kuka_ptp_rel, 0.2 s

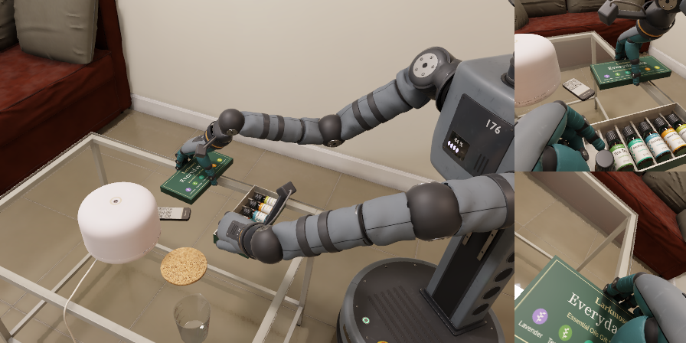R joints 33 27 -1 69 -1 -76 40, 535 -426 15, -2 0 -100, 65 -76 -1, 94, tips 15 -9 124, 21 100 125, 4 100 126, -13 101 122, -28 96 106. L joints 90 -8 -145 44 23 39 131, 489 -146 62, -43 -39 -82, -66 75 -2, 15, tips 15 -26 124, 15 -69 125, 6 -43 74, -10 -40 66, -21 -39 59. Torso joints 450. Camera 711 427 739, -30 -71 -63, -94 35 4

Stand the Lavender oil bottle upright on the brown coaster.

R: PTP_REL {A1 0.03, A2 0.02, A3 0.01, A4 0.04, A5 0.02, A6 -0.07, A7 -0.03}
R: GRIP(79.5)
L: PTP_REL {A1 -0.14, A2 0.07, A3 0.36, A4 -0.03, A5 -0.55, A6 -0.10, A7 0.23}
L: GRIP(10.0)
L: SET_thumb({thumb_x 0.1, thumb_y -2.2, thumb_z 0.0})
L: SET_index({index_x 0.4, index_y 3.8, index_z 0.1})
